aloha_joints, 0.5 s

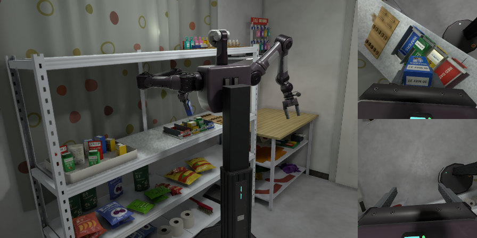R joints 9 137 -75 119 -38 14 78, 72 -592 126, -29 -9 -95, -20 98 -4, 110. L joints 91 47 -85 117 -72 1 34, 455 70 206, 17 -35 -92, -77 53 -35, 54. Torso joints 935. Base. Camera -1394 811 633, 91 -33 -26, -35 -94 -5
[1.590, 0.827, -1.479, 2.049, -1.256, 0.018, 0.598, 0.49, 0.161, 2.386, -1.313, 2.074, -0.658, 0.250, 1.360, 1.00, 0.935, 0.000, 0.000, 0.000]

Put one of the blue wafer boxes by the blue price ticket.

[1.608, 0.540, -1.505, 1.911, -1.240, -0.006, 0.367, 0.48, 0.162, 2.386, -1.315, 2.076, -0.657, 0.249, 1.360, 1.00, 0.935, 0.000, 0.000, 0.000]
